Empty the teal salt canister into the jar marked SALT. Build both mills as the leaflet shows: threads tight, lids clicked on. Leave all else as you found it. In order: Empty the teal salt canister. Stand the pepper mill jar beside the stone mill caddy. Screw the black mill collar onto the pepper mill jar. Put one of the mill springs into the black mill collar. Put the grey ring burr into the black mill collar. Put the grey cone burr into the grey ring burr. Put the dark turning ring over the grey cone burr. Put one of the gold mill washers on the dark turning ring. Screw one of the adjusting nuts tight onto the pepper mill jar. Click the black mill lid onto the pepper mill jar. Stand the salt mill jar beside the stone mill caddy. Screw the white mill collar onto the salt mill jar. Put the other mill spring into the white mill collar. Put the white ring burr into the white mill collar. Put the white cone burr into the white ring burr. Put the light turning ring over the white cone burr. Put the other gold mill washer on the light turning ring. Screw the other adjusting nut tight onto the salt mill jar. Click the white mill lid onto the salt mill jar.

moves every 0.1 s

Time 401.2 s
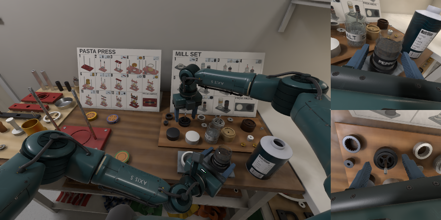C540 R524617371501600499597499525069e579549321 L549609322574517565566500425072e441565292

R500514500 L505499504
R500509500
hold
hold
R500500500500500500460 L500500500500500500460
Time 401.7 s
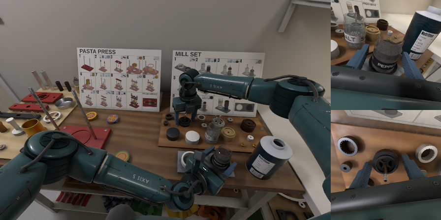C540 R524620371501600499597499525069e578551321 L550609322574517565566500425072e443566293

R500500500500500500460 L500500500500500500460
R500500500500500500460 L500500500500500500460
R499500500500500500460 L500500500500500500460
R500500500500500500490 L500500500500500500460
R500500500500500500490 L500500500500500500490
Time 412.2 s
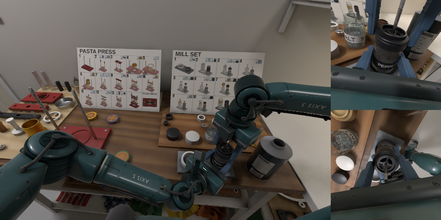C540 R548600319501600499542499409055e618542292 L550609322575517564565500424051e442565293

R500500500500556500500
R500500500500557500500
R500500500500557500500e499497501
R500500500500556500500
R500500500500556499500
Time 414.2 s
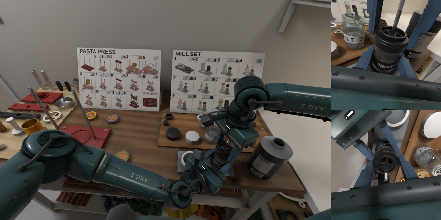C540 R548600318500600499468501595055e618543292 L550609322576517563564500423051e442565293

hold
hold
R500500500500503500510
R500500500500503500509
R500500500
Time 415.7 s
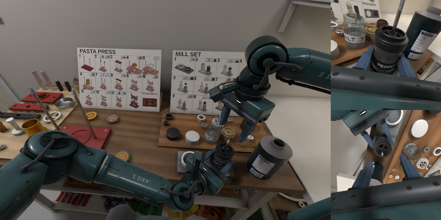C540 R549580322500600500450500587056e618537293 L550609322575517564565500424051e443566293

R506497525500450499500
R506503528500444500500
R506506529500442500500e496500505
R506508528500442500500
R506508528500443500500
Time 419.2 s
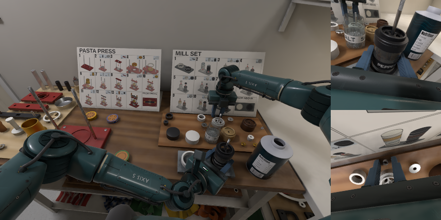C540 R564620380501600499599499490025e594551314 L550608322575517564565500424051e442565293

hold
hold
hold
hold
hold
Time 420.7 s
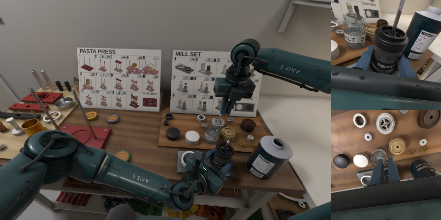C540 R556589349501600500599499490011e611540301 L550609322574517564565500424051e443565293

R487482445
R487484445
R488487447
R489491452
R492498463
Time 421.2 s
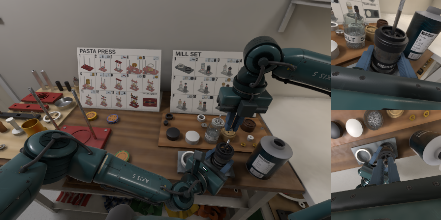C540 R549581323501600500599499490011e617538294 L550609322575517564565500424051e443565293

R495502477
R497503489
hold
hold
hold
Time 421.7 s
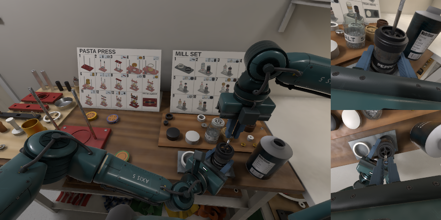C540 R548582319500600499599500490011e618539293 L550609322575517564565500424051e443565293

R500506500
R499512500
R500513500
R500509499
hold
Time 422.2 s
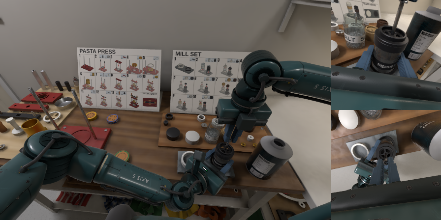C540 R548587319500600499599499490011e618540293 L550609322575517564565500424051e443565293

R500501500
hold
hold
R500511500
R500522500
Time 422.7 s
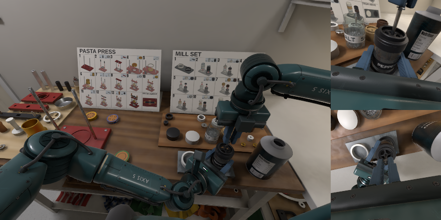C540 R548590319500600499599499490011e618540293 L550609322575517564565500424051e443565293

R500524500
R500518500501500500510
R500509500501500500509
hold
R500500500
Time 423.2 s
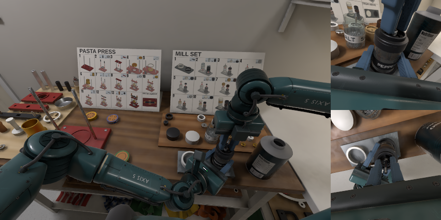C540 R548596318501600499599499490020e618542292 L550609322575517564565500424051e442565293

hold
hold
R500486500e500493501
R500472500e499490503
R499464501e498489502
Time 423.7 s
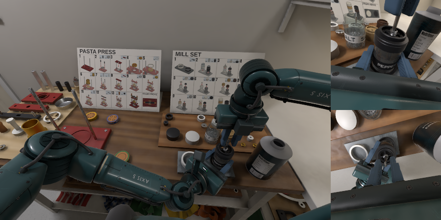C540 R548591318500600500599499490020e618541292 L550609322574517564565500424051e443566293

R497465504e496490506
R490474514500502500500
R482487525499505500529
R475501536499507500500
R470511543500508500500
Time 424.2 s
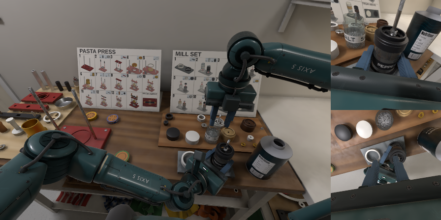C540 R540581330500600499598500482037e611537301 L550609322575517564565500424051e443565293

R469517545501508500500
R469520545501508500500
R469522544501508500500e463505525
R469524543500508500500e462505523
R470525543501508500500
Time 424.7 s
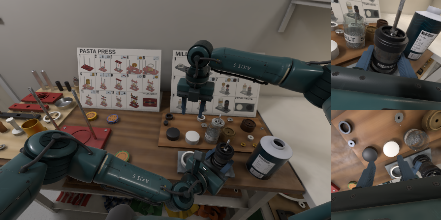C540 R526591351501600498595499470049e591540316 L550609322575517564565500424051e443565293

R471527543501508500500
R471528543501508500500
R471529542501508500500
R473528538501507500500
R477527533501506501500
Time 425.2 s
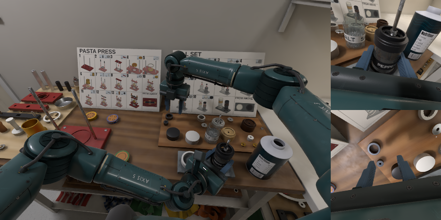C540 R511605372501600498590498457049e568546324 L550609322575517564565500424051e443565293

R484521524502504501500
R491515514502502500500
R497508507501501500500
hold
hold
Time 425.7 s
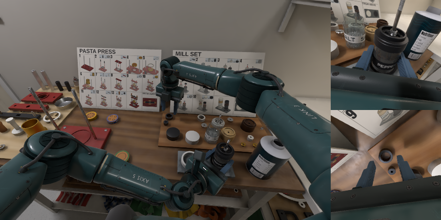C540 R507612379501600499588499453049e557549325 L550609322575517564565500424051e443565293

hold
R500510500
R500519500
R500521500
R499515501
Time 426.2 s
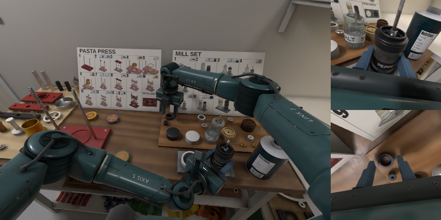C540 R507618379501600499588499453049e557552325 L550609322575517564565500424051e442565293

R499508500
hold
hold
R501500500501500500460
R500500500500500500460
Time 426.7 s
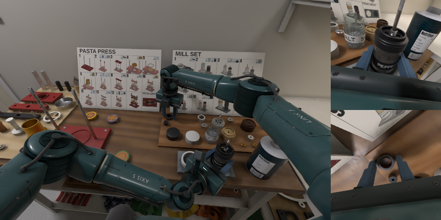C540 R507619379501600500588499453041e557553324 L550609322575517564565500424051e442565293

R500500500500500500460
R499500500500500500464
hold
hold
R501488500
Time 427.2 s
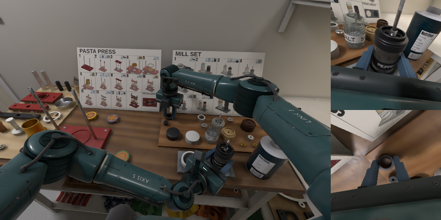C540 R507619379501600500588499453034e556553324 L550609322575517564565500424051e442565293

R502475498
R508464489
R515462478
R522462469
R526465464
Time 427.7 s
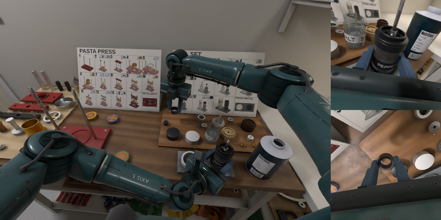C540 R513601369501600501588500453034e570545324 L550609322575517564565500424051e442565293

R528469460
R529472458
R530474458
R530475457
R530477457
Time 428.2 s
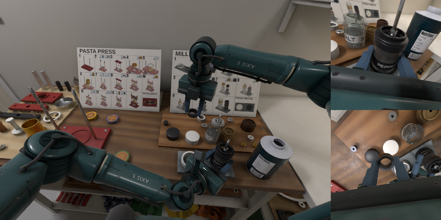C540 R528587348500600500588500453034e593540315 L550609322574517564565500424051e442565293

R530479456
R531482455
R532484455e535493470
R531489456e534495468
R528495460e530498468
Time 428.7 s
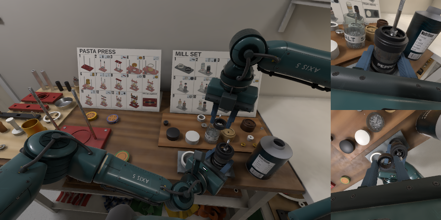C540 R543579325500600500588500453034e611537301 L550609322575517564565500424051e442565293

R521506470
R513515482
R505523492
R501527497
R500524500
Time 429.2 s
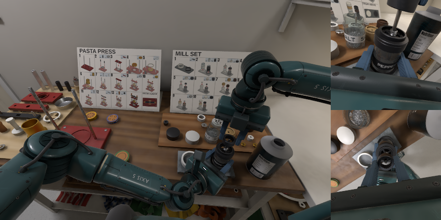C540 R548588319500600499588499453034e618539293 L550609322575517564565500424051e442565293

R500518500
R500510500
R500503500
hold
hold
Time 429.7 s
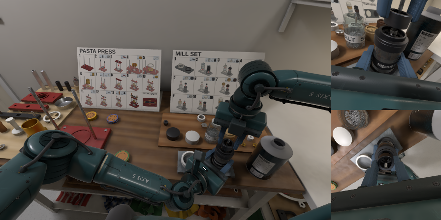C540 R548592319500600499588499453034e618541292 L550609322575517564565500424051e442565293

R500505500
R500509500
R500510500
R500506500
R500503500
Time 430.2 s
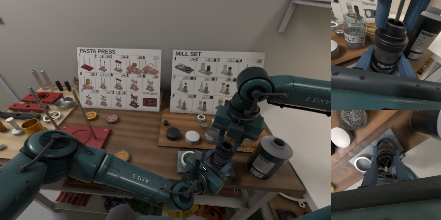C540 R548595319500600499588499453034e618542292 L550609322575517564565500424051e442565293

hold
hold
R500500500
hold
R500501500
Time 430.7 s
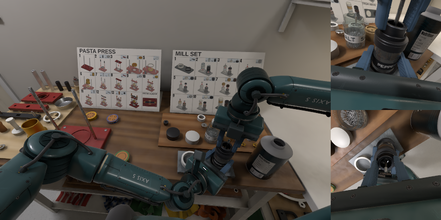C540 R548596319500600499588499453034e618542292 L550609322575517564565500424051e442565293

R500502500500500500510
R500501500500500500509
hold
hold
hold
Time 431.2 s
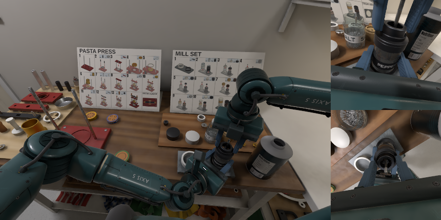C540 R548596319500600499588499453043e618542292 L550609322575517564565500424051e442565293

hold
R500487500
R500474500
R500466500
R498466502
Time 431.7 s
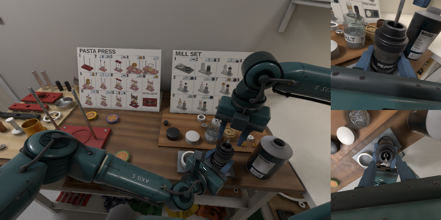C540 R548585319500600500588500453043e618540292 L550609322575517564565500424051e442565293

R491474510500501500500
R482486519500503500491e482492522
R473500529500505499500
R467510535500505500500
R465517537500506500500
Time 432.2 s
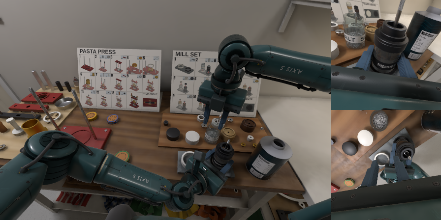C540 R536583332501600499585499447034e608538305 L550609322575517564565500424051e443566293

R465520538500506500500
R465523537500506500500
R466524536501505500500
R466525536501505500500
R467527536501505501500
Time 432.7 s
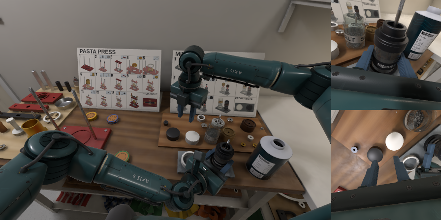C540 R520593349501600499580498439034e588542318 L550609322575517564565500424051e443566293

R467529535501505501500e460510515
R469529534501505500500e458510513
R471528532501505500500e459511510
R475526527501504500500e464512506
R483520519501503501500e476507503
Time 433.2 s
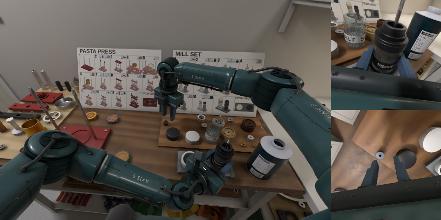C540 R505611367501600499574498433034e568550325 L551611323574517565565500424051e443568293

R491515511e487505501
R497508505e496503500
Re499501500
hold
hold
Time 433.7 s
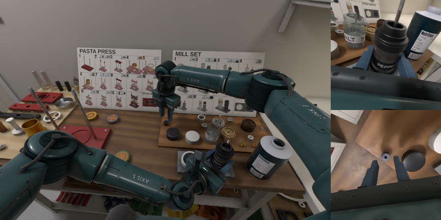C540 R503611368501600500573499432034e563549325 L550609322575517564565500424051e442565293

R500510501
R500519501
R500520500
R500513500
R500507499
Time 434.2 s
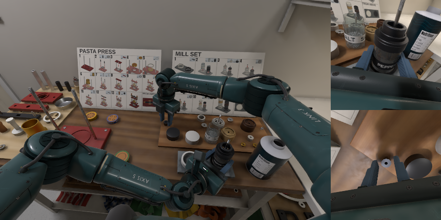C540 R503619368501600500573499432034e562552324 L550609322575517564565500424051e442565293

hold
R500500500
R500500501500500500466
hold
hold
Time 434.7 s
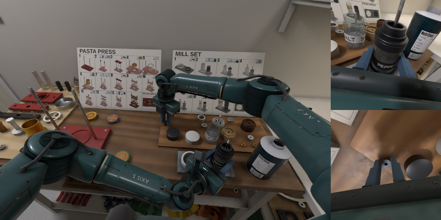C540 R503619368501600500573499432021e562552324 L550609322575517564565500424051e443565293

hold
hold
hold
R500487499
R502475497
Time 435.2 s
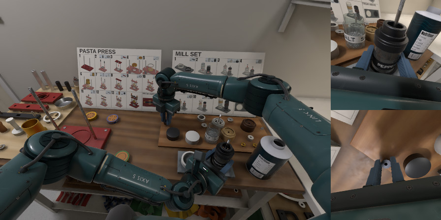C540 R503618369501600500573499432021e563554325 L551611323574517565565500424051e443568293

R510464489
R520462479
R528463470
R533467465
R536471463
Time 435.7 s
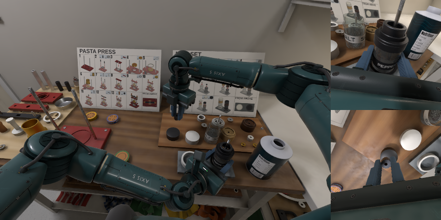C540 R515598355500600500573500432021e579543321 L550609322575517564565500424051e443565293

R537473462
R537475460
R537477459
R538479459
R538481459
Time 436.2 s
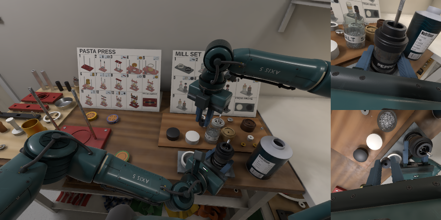C540 R532586336500600500573500432021e602539309 L550609322575517564565500424051e443565293

R537483461
R535486463
R528493470
R520498479
R510501489
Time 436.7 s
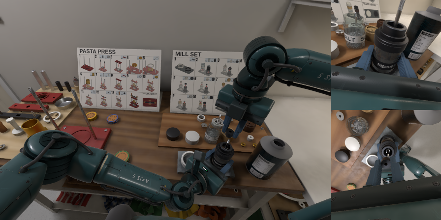C540 R548580319500600500573500432021e617538294 L550609322574517564565500424051e442565293

hold
hold
hold
R500506500
R500512500
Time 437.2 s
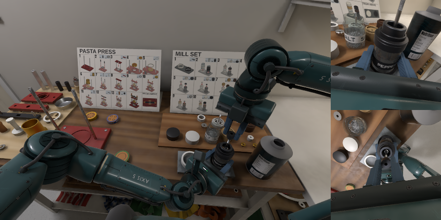C540 R548581319500600499573499432021e618538293 L550609322575517564565500424051e443565293

R501512500
R500508500
R500504500
hold
hold
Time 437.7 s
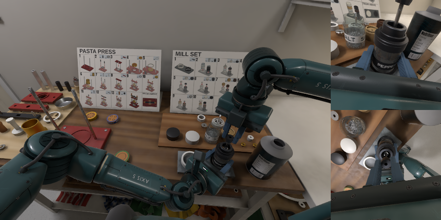C540 R548585319500600499573499432021e618539293 L550609322575517564565500424051e443565293

hold
R500511500
R500521500
R500521499
R500515500500500500510
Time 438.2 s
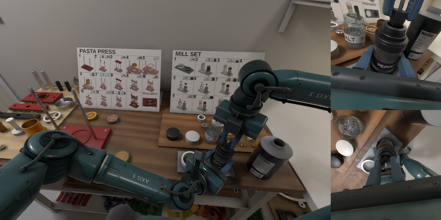C540 R548592319500600499573499432021e618541292 L550609322574517564565500424051e442565293

R500508500500500500509
hold
hold
hold
hold
